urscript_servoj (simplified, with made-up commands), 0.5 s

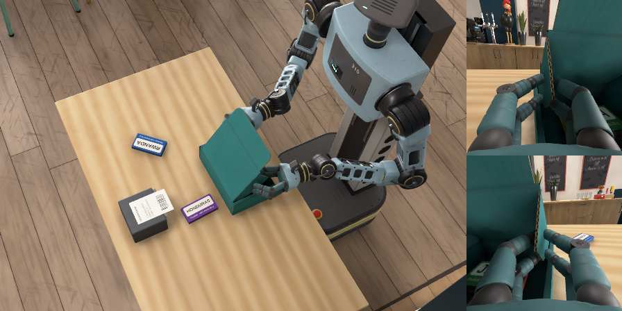R joints -3 12 -39 121 -56 -39 150, 512 -45 112, 99 15 1, 15 -99 -4, 0, tips 19 -9 131, 19 5 130, -19 6 131, -19 -7 131. L joints -18 16 -15 131 -29 -23 129, 510 164 115, 99 -14 1, -14 -99 4, 0, tips 19 7 130, 19 -6 130, -19 -7 130, -19 7 130. Torso joints 616. Base. Camera 947 764 1567, -25 -43 -87, -89 45 4
right: servoj([-0.0596, 0.2171, -0.6868, 2.1140, -0.9736, -0.6808, 2.6125])
right: rq_move(255)
right: set_thumb([0.019, -0.009, 0.131])
right: set_index([0.019, 0.005, 0.130])
right: set_middle([-0.019, 0.006, 0.131])
right: set_ring([-0.019, -0.007, 0.131])
left: servoj([-0.3146, 0.2734, -0.2547, 2.2778, -0.5098, -0.3960, 2.2590])
left: rq_move(255)
left: set_thumb([0.019, 0.007, 0.130])
left: set_index([0.019, -0.006, 0.130])
left: set_middle([-0.019, -0.007, 0.130])
left: set_ring([-0.019, 0.007, 0.130])
set_torso([0.616])
set_base([0.000, 0.000, 0.0000])

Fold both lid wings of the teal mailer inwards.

right: servoj([-0.0702, 0.2146, -0.6865, 2.1032, -1.0164, -0.6586, 2.6476])
right: set_thumb([0.019, -0.008, 0.130])
right: set_index([0.019, 0.004, 0.129])
right: set_middle([-0.019, 0.004, 0.130])
right: set_ring([-0.019, -0.006, 0.130])
left: servoj([-0.3259, 0.2561, -0.2521, 2.2643, -0.5321, -0.3659, 2.2635])
left: set_thumb([0.019, -0.005, 0.124])
left: set_index([0.019, 0.008, 0.122])
left: set_middle([-0.019, 0.010, 0.121])
left: set_ring([-0.019, -0.009, 0.122])
set_base([0.000, 0.000, 0.0002])
